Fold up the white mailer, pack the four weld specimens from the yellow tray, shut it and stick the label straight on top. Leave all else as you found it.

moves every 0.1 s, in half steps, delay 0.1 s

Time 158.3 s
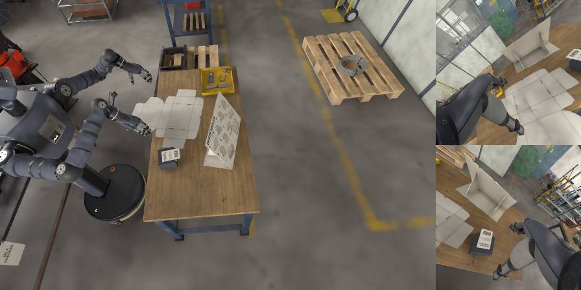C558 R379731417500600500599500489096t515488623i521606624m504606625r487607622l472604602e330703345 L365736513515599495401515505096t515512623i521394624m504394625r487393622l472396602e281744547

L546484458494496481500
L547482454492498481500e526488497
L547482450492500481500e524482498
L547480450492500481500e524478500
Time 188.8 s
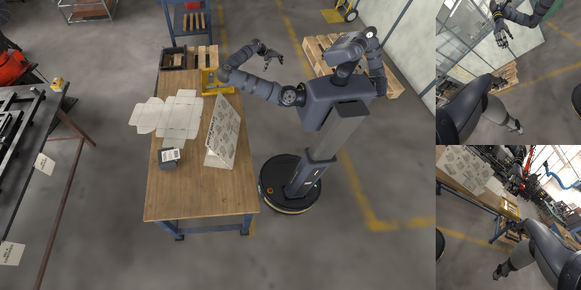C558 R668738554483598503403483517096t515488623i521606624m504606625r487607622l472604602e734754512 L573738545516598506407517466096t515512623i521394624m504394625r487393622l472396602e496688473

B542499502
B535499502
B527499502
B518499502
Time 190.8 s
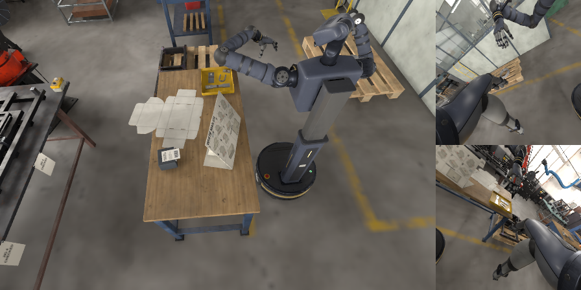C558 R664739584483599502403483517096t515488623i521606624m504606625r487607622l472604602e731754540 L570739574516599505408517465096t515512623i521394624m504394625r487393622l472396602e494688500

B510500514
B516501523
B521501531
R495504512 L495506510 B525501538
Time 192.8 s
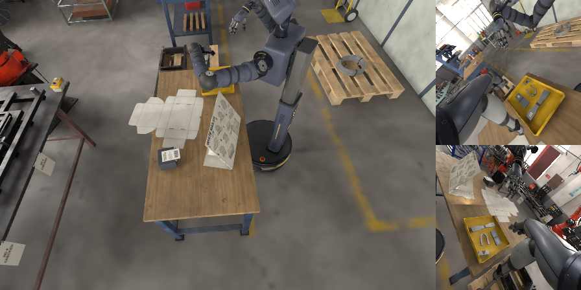C558 R512738639488598488429483432096t515488623i521606624m504606625r487607622l472604602e584754667 L463738557505598517472517406096t515512623i521394624m504394625r487393622l472396602e475688452

B553505577
B551504574
B549504571
B547504569
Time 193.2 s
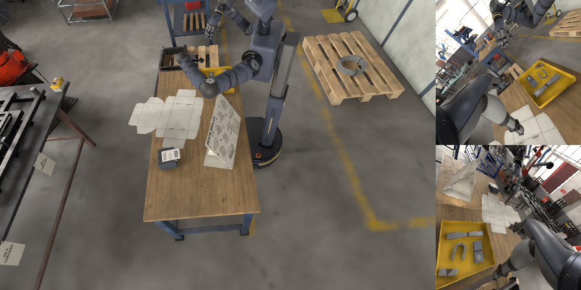C558 R470738629491598485447483417096t515488623i521606624m504606625r487607622l472604602e533754674 L441738538501598517495517402096t515512623i521394624m504394625r487393622l472396602e478688439

B545504565
B542503559
B538503553
L502498500 B534503548
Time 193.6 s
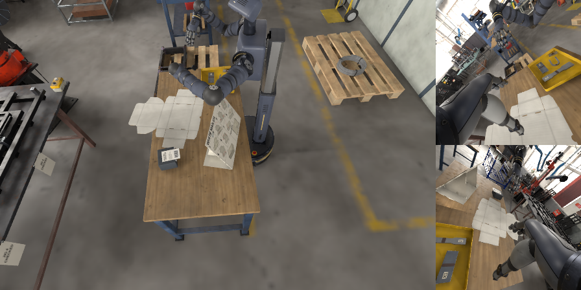C558 R441738615494599484462483409096t515488623i521606624m504606625r487607622l472604602e500754671 L428738521498598517512517402096t515512623i521394624m504394625r487393622l472396602e482688431

B531502542
R504498500 B527502535
B522502529
L502500502 B518501522
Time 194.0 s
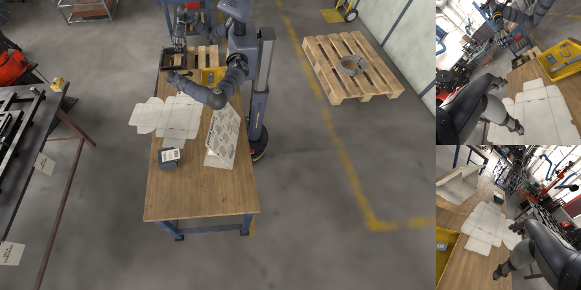C558 R420738601496599483475483405096t515488623i521606624m504606625r487607622l472604602e469754664 L421738506496598517526517405096t515512623i521394624m504394625r487393622l472396602e486688424

B513501516
R504498504 L504498504 B509501511
B504501506
hold
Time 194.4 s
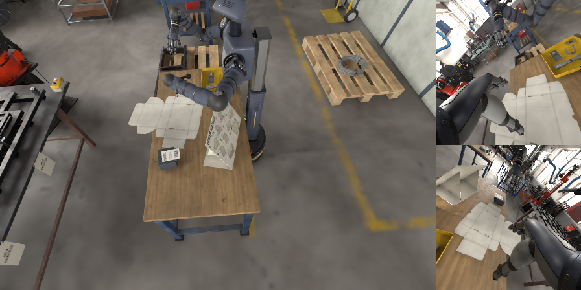C558 R413738596497599483479483404096t515488623i521606624m504606625r487607622l472604602e456754660 L418738501495598517530517406096t515512623i521394624m504394625r487393622l472396602e487688422

R504500500
hold
hold
hold
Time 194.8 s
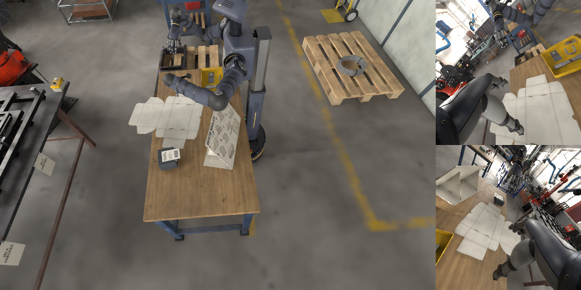C558 R413738596497598483479483404096t515488623i521606624m504606625r487607622l472604602e456754660 L418738501495598517530517406096t515512623i521394624m504394625r487393622l472396602e487688422

hold
L500500500
hold
hold
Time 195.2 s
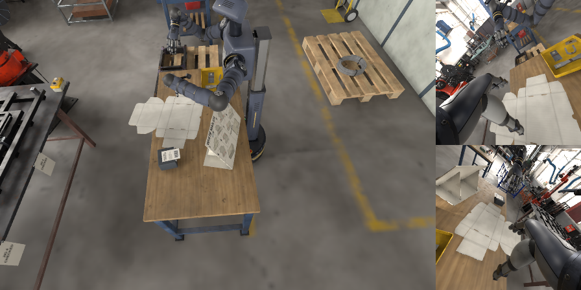C558 R413738596497598483480483404096t515488623i521606624m504606625r487607622l472604602e456754660 L418738501495598517530517406096t515512623i521394624m504394625r487393622l472396602e488688421

B500500500
Lm500502500
Li498500500m500519499r500511501l500502501
Li496500500m500544485r500542494l502524507
Li495500500m502555462r502564467l506554496
Lm502542456r503551448l507561468
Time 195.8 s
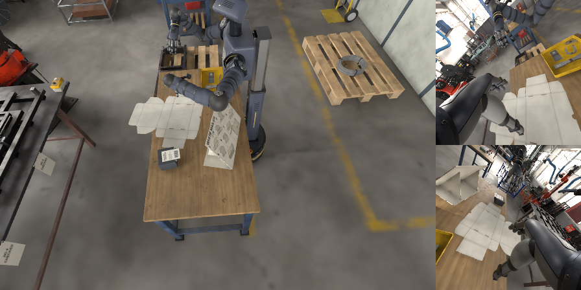C558 R413738596497598483480483404096t515488623i521606624m504606625r487607622l472604602e456754660 L418738501495598517531517406087t515512623i518395624m504427618r487422620l473410608e488688421

Li498500500m502518469r502524456l504538454
Lr501504479l502512463
Lm500501494l500500483
Lm500500495r500499495l501500494
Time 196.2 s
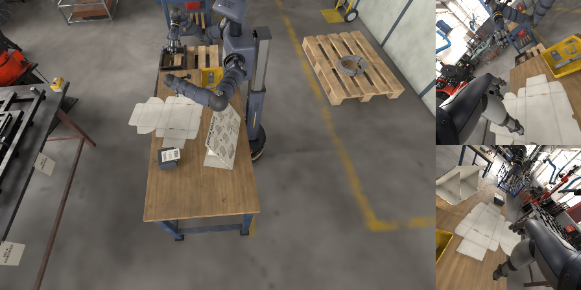C558 R413738596497598483480483404096t515488623i521606624m504606625r487607622l472604602e456754660 L418738501495598517531517406072t515512623i516395624m506456579r490461571l478461563e488688421

Rm500498500
Ri498500500m500481499r500489501l500498501 Lr500500498
Ri496500500m500456485r500458494l502476507 Lr500500499
Ri495500500m502445462r502436467l506446496
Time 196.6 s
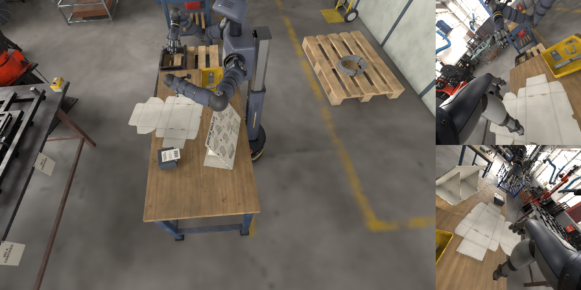C558 R413738596497598483480483404096t515488623i520606624m504594625r487600622l472602603e456754660 L418738501495598517531517406072t515512623i516394624m506456574r490460567l479461559e488688421

Rm502458456r503449447l507439468
Ri498500500m502482469r502476456l504462454
Rl502488463
Rm500499494l500500484
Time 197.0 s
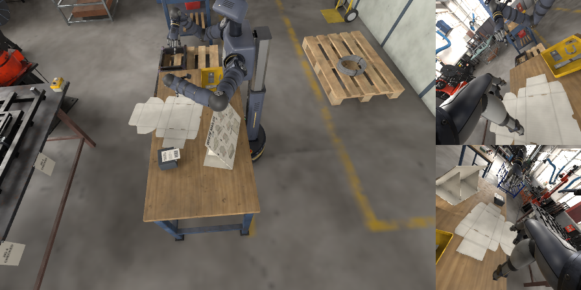C558 R413738596497598483480483404071t515488623i516605624m506544580r490539572l478538570e456754660 L418738501495598517530517406072t515512623i516394624m506456574r490460566l479461559e488688421

Rt500501500i500499500m500500495r500501495l501500494 Lt500499500i500501500
R495512493500502500500t500504501i500496501 L491512493500498500500t500496501i500504501
R486528482500504500500t500518504i500483504m500499497r500500496l501500498 L474530481500494500500t500484504i500516504m500500498r500500498l500499499e490526495
R478540476500506500500t500503501i500497501m500500499r500500499l500501500 L465542472500492500500t500496501i500503501m501500500r500500499l500499500e486536495
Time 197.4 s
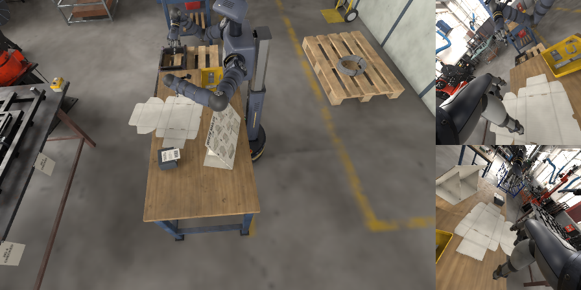C558 R412740595496598483479483404068t515490624i516602625m506544574r490540566l479539559e456755659 L417740500494598516532517407068t515510624i516397625m506456574r490460566l479461559e487690421

R477544474500506500500t500501500 L461544468500492500500i499500500m500500501l500500501e486534497
R477542474500506500500t500498499i500502499 L463544470500492500500t500501500i500499500m500500501l500500501e486528499
R479542474500506500500t500510502i500489502m500500498r500501498l500500498 L465542472500492500500t500488502i500514502m500500498r500500499l500500499
R478542476500508502500t500501500i500497500m500500501r500501500l500499500 L463542472500492502500t500497500i500504500m500501500r500500501l501500500
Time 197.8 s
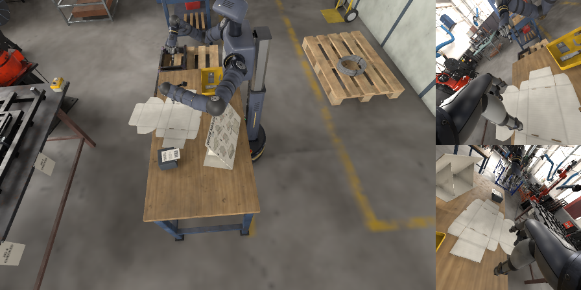C558 R407749589496599483474483405060t515496625i516597626m506544574r490540566l479540560e457760656 L408750493494598516537517409061t515505625i515402626m506456574r490460565l479461560e483696421

R478542476500508502500t500514501i500486501m500500499r500500499l500500499 L463542472500492502500t500501499i500499499m500500501l500500501
R479542474500506500500t500496498i500504498m500500502r500500501l500500501 L463544472500492500500t500505498i500495498m500500501l500500501
R479542474500506500500t500498499i500501499m500500501 L463544470500492500500t500500499i500500499
R478542476500506500500t500496498i500503498 L463542470500492500500i500503499
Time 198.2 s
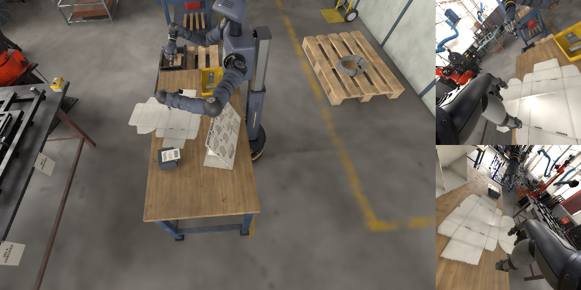C558 R402758583495599484469483406049t515503625i515590626m506544574r490540565l478539559e458764652 L400759487493598516543518411056t515502625i515406626m506456574r490460566l479461560e479700422

R478542476500506502500t500502499i500498498 L463542472498490502500t500496500i500504499
R478542476500506502500i500496495l501500500 L465542472498490502500t500496500i500505496
R478542476500508500500t500504497i500496494 L465542472500492500500t500496499i500505494
R479542474500508500500t500506493i500496493 L463542472500492500500t500496496i500505492
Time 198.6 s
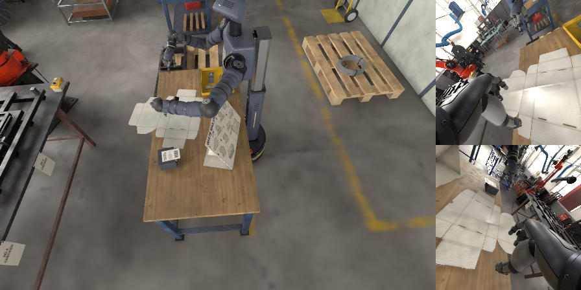C558 R397768578494599484465483408048t515503624i516587622m506544574r490541566l479539559e459767648 L392769481492599515549517414049t515498625i515412623m506456574r490460566l478461560e474703424

R477542474500506502500t500505493i500497494 L463544470500492502500t500496494i500504493
R479542474500506502500t499503494i499496493 L463544470500492502500t500496493i500504493
R478542476500506500500t500507496i500496500 L463542472500492500500t500496494i500503494
R479542474500506500500t501515497i501487498m500500497r500500498l500500498 L463542472500492500500t499494491i500504493
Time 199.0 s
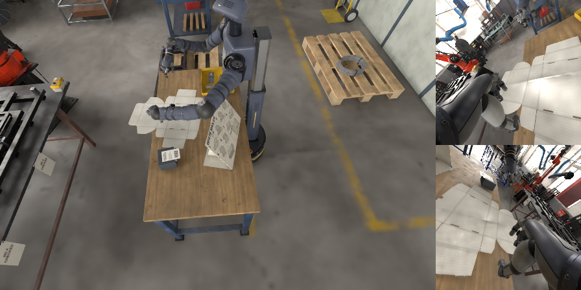C558 R392777572493599484460483410039t515509616i515582614m506544574r490541566l479539559e459771643 L383778474491598515554518417040t516492618i515419613m506456574r490460566l478461560e468709427

R478542476500508502500t500502495i501497494m501500500r500499500l500500501 L463544472500492500500t500495492
R479544474500508502500t500499493r500500501l500500501 L465544472498492502500t500496493i501504497
R479546474500506500500t500497494i500503495m500500502 L466544475498492502500t501496495i501503499
R480562478500506500500t501501495i500498498 L470556477500492500500t501496497i501503500
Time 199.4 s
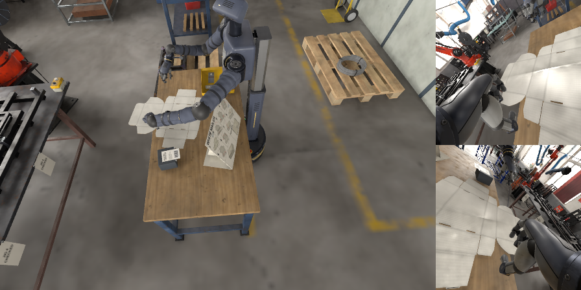C558 R387787567492599485456483412030t515515610i516577608m507543574r490540566l479539560e459773637 L375788468490598514558517421031t515486609i516423608m506456574r490460566l478461560e462715431

R484582482t501504498e519526472 L476578481500494500500t500497499
R489598487500504502500t500505500i500495499m500500498r500500499l500500499 L485596490t500493499i500507498m500500498r500500498l500500498
R495604491t501512498i502489497m500500497r500500497l500500497 L494604497t500498500i499501500m499500500r500500499l501500500
R500592498t500502499i500498500m500500499r500500499l501500500 L502592502m500500501r500499500
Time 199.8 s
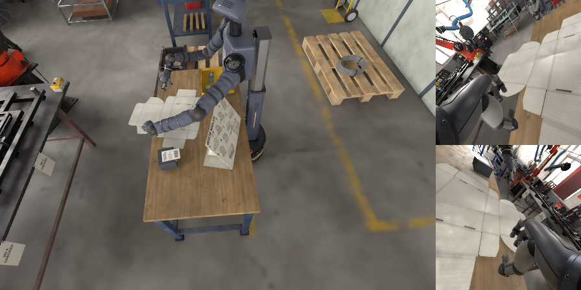C558 R383806563492599485453483413024t516519607i517573607m506544574r490540566l478539559e463779632 L370806465490598514561517423023t516480606i517428607m506456573r490460565l478461559e456729438

R502566498t500498499i499504501m500500501r500500501 L502568504m500500501r500500501l500500501
R502544498500500500500m500500502 L502544504
R500532498 L502530504i500499500
R500520498 L500518502
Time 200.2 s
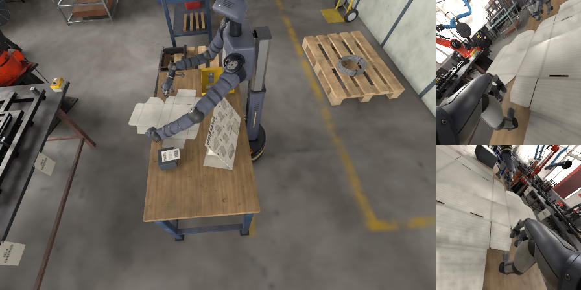C558 R384819563492599485453483413023t516520606i516574607m506544574r490540566l479539560e465780630 L370819466490598514561517423024t516480607i516426608m506456574r490460566l479461560e455736443

L500508502
Rt501500500 L502506500
hold
Lt501501501
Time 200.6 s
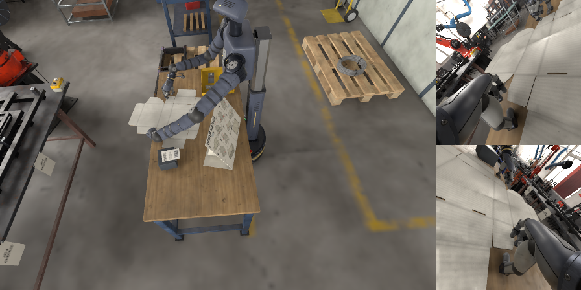C558 R384821562492599485453483413025t516520606i516575607m506544574r490540566l479539560e465780630 L370821466489598514561517423025t516480606i516425608m506456574r490460566l478461560e455738444

R499502494t502499501 L501504506
R498502484 L503504514
R496502478 L502504522
R496502476 L504506524
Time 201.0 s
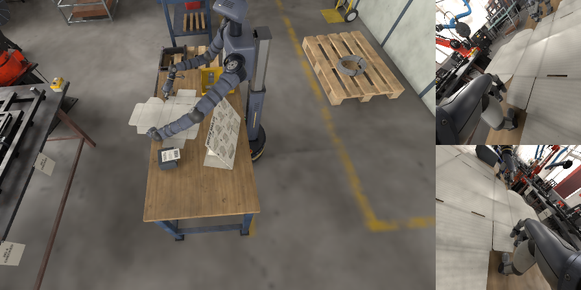C558 R383821560492599485453483413025t517519606i516575607m506544574r490540566l479539560e465780628 L370821468489599513561517423025t516480606i516425608m506456574r490460566l478461560e455737443

R484504478500496500500 L503506514500498500500t502501501
R462504474498490500500 L498506504502498500500
R448506479498484500500t501503500 L498506504
R445506490498482500500 L501506514502498498500t506499500
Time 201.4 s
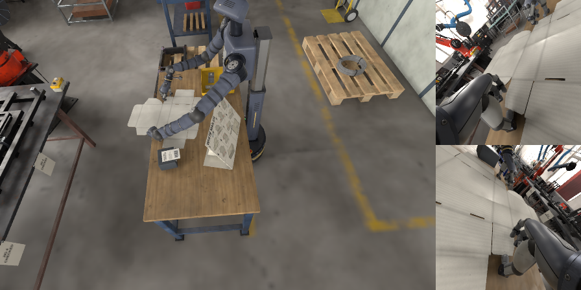C558 R377821557493599485459484410028t517516607i516575607m506544574r490540566l479539560e457776623 L371821468488599512562517423027t513482607i516425608m506456574r490460566l478461560e455737443

R453506509498484500500t501504499 L505508533502500498500t507499500
R465504529496488500500t501505499 L509506553502504498500t508498499
R478504542496492502500 L509506567502508498500
R483504547498494502500t502506498 L509506571502510500500t509497499
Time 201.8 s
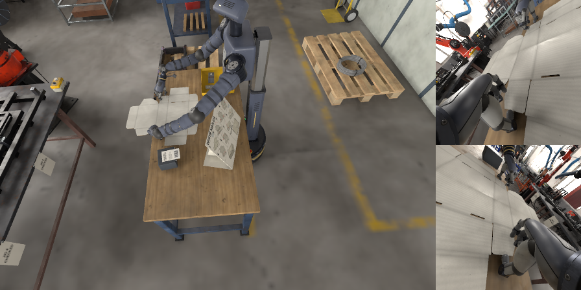C558 R369821562495599484468483407027t516517607i516575607m506544574r490540566l479539560e450771621 L372821473489599512561516423027t514483607i516425608m506456574r490460566l478461560e455736442

R491504545 L507506571504510500500t508496499
R498504544 L505506571504512498500t508496499
R502504540t503505498 L505508571502512498500t508495498
R503504534t503505499 L506508565502512498500e484500520
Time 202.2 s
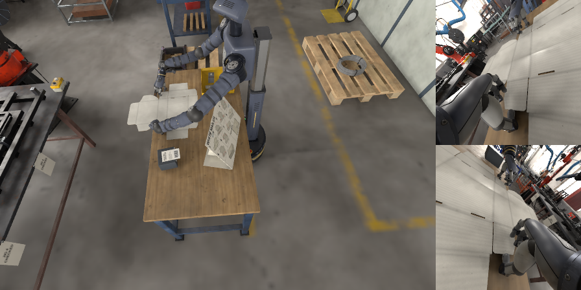C558 R368821575494599484470483406025t516519606i516575607m506544574r490540566l479539560e450770627 L373821485490599513554516417028t516483607i516425608m506456574r490460566l478461560e453735445

R501502528t504505499 L508506561504510498500t507494498e486500517
R502502524 L506506557504508498500t506494498e488502515
R504502522 L507506555504508500500t505494498
R504504522 L507506555504508500500t504494498
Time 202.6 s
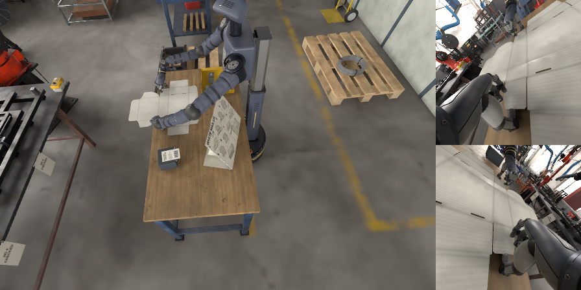C558 R368821583494599484470483406026t516519606i516575607m506544574r490540566l479539560e451770632 L374821494491599514548516414027t518482606i516425608m506456574r490460566l478461560e450734447

R503504514 L505506547t504493498
Rt505506498
R501504490 L502506522
L502506520t504493498
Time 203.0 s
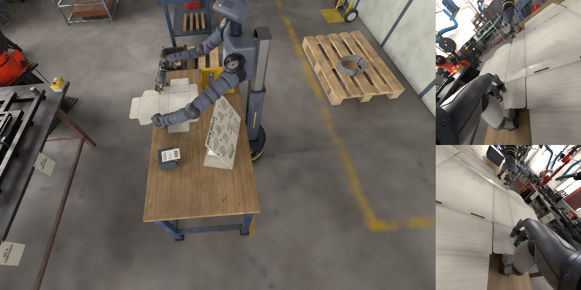C558 R369821587494599484470483406025t516519606i516575607m506544574r490540566l479539560e452769633 L374821497491599514546517413026t517482606i516425608m506456574r490460566l478461560e449734448

Rt506506498
R502504484 L504506520
R500504480498498498500 L506508519502498498500
R500498478494498499500 L506500519506498501500t505493498
R502486478490500501500 L506490519510500503500
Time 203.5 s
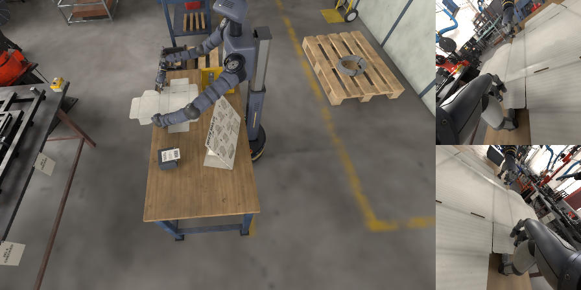C558 R368821587495599485471484406026t517519606i516575607m506544574r490540566l479539560e451769633 L375821497491599514547517413026t516481606i516425608m506456574r490460566l478461560e450734447

R502478478486500503500 L504480520514500503500t506493497
R502470478483500504500 L502472522518500506500
R504470478481500504500 L504470524518500506500t505492496
R504474476481500504500t504508497 L503472528516500506500t505492496
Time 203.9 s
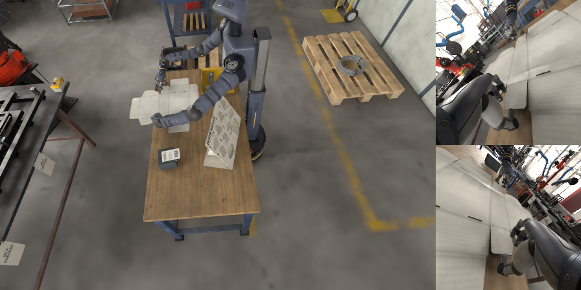C558 R368816586492597476472475408026t518518607i516575607m506544574r490540566l479539560e453770634 L375817497487597522546526415026t517481606i516425608m506456574r490460566l478461560e454735444

R505474472480502504500 L503472532519500508500
R503468468475502506500 L502468536525500511500
R504466462473500507500t504507498 L502466542525500511500t504496499
R504470458475500506500 L500470544521500510500t504499501
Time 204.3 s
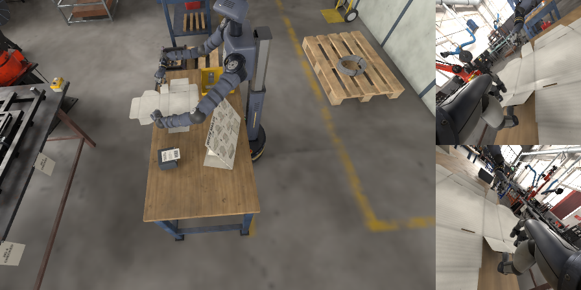C558 R369809583488592464473462412023t519521605i516575607m506544574r490540566l479539560e454771634 L375809500481592534544539419020t518476603i516425608m506456574r490460566l478461560e457737441

R505482446483502504500t503502500 L498482556515500508500t503502502
R507500426t501499501 L497500574508500505500t502504503
R509520414t500496502 L495520588t501506504
R505530412496500500500t499495502 L491530588t499506503
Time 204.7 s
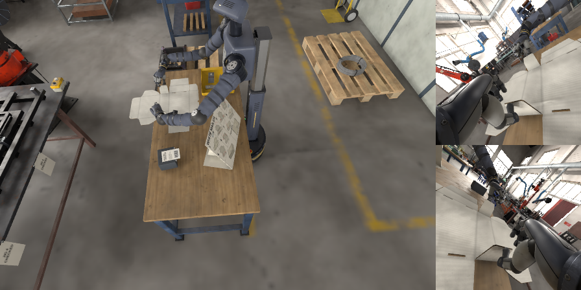C558 R370804571485587453474451417018t522526603i516575607m506544574r490540566l479539560e456774630 L374804512476587543541549424019t521475604i516425608m506456574r490460566l478461560e457740442

R505538426t498495502 L493540574t498504502
R508550442t497496502 L496552558t498504501
R506548462t496496502 L498548536t498502501
R502534482 L500532518t498501500
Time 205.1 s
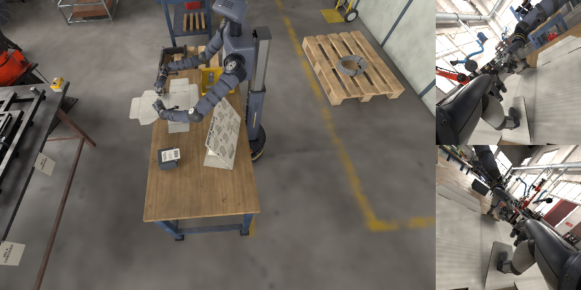C558 R371814554486587452474450417024t519520606i516575607m506544574r490540566l479539560e456777618 L373814529476587544541550424026t519481607i516425608m506456574r490460566l478461560e452749455

R498490500502500500500 L500490502498500500500
R499444512506500499500t498500500 L501446490496500498500
R495410534510500497500 L497410468492500495500
R498408556515500495500 L508408444487500493500t500499500
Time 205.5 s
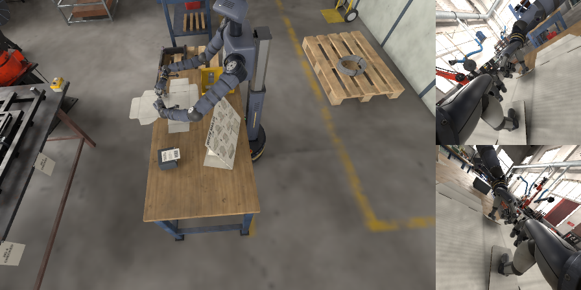C558 R371808555486588455474453416026t517518607i516575607m506544574r490540566l479539560e455776623 L372808528477588541542547423026t517482607i516425608m506456574r490460566l478461560e451739449

R519434568517496496500t500501499 L533434435485508492500t499499500
R549468571517490496500 L562468438485520492500
R572496563514484497500e537500570 L585496450486530495500
R585510553510482497500 L598510464488534497500
